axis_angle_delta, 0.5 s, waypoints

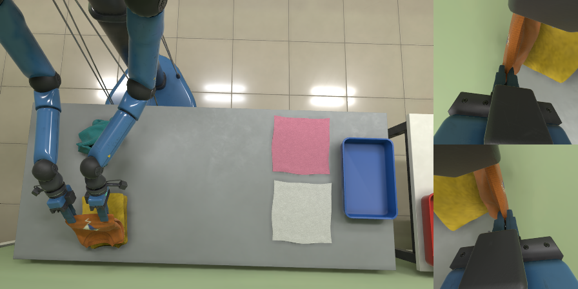R 683 -109 192, 73 21 -65, 67 0 75, 7. L 672 11 193, 75 4 -66, -66 -8 -75, 7. Base. Camera 603 416 1452, -17 0 -99, -4 100 1

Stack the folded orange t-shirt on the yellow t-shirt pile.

right position: -5.7 -0.6 -7.1; rotation: 0.13 -0.99 -0.06 4.6; gripper: 0.5
left position: -5.8 -0.6 -7.1; rotation: 0.11 -0.99 0.08 4.9; gripper: 0.4
base: 0.0 0.0 0.0
